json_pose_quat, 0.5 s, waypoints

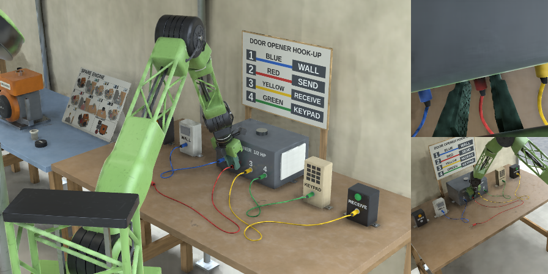R 920 -257 838, 30 -23 -93, -61 -80 0, 24. Base. Camera -1322 -486 1880, 92 14 -38, 14 -99 -2
{"arm": {"position": [0.920, -0.257, 0.838], "rotation": [0.060, 0.930, -0.314, 0.182], "gripper": 0.024}, "base": [0.000, 0.000, 0.000]}

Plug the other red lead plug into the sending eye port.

{"arm": {"position": [0.899, -0.237, 0.861], "rotation": [0.055, 0.940, -0.290, 0.174]}}
